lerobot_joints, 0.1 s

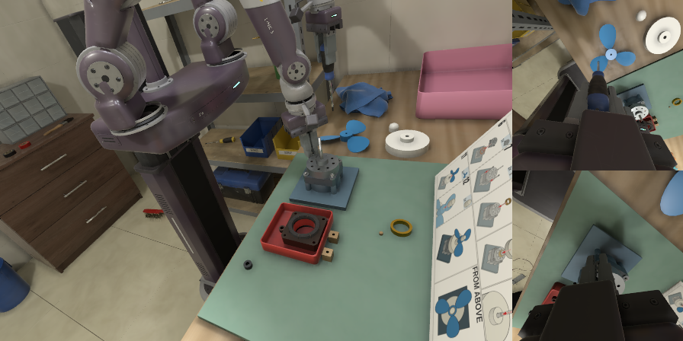R joints -34 29 42 93 3 14 -102, 358 18 95, 4 4 -100, 72 69 6, 8. L joints 11 -5 40 108 0 37 40, 352 243 256, 0 0 -100, 77 -63 0, 29. Torso joints 804. Base. Camera 584 -545 497, -49 66 -57, 87 43 -24
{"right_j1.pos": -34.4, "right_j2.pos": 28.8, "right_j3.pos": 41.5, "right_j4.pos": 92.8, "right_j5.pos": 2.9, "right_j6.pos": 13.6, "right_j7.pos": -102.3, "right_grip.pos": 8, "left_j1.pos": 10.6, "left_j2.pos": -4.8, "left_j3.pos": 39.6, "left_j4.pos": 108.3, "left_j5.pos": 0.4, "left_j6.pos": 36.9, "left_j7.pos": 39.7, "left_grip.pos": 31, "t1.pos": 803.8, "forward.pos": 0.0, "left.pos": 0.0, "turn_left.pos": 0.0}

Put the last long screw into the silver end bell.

{"right_j1.pos": -34.4, "right_j2.pos": 29.7, "right_j3.pos": 41.9, "right_j4.pos": 92.2, "right_j5.pos": 3.0, "right_j6.pos": 12.8, "right_j7.pos": -102.4, "right_grip.pos": 0, "left_j1.pos": 10.6, "left_j2.pos": -4.9, "left_j3.pos": 39.6, "left_j4.pos": 108.3, "left_j5.pos": 0.4, "left_j6.pos": 37.0, "left_j7.pos": 39.7, "left_grip.pos": 0, "t1.pos": 803.8, "forward.pos": 0.0, "left.pos": 0.2, "turn_left.pos": 0.0}
